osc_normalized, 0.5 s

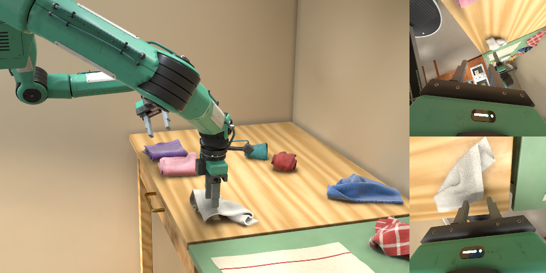R 566 -111 211, -1 7 -100, -1 -100 -7, 43. L 494 233 310, 0 -79 -61, 82 -35 45, 51. Base. Camera 153 -1532 846, 25 92 -30, 96 -27 0

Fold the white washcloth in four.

[-0.028, -0.041, -0.146, 0.000, 0.000, 0.000, 0.27, 0.000, 0.000, 0.000, 0.000, 0.000, 0.000, 0.08, 0.000, 0.000, 0.000]
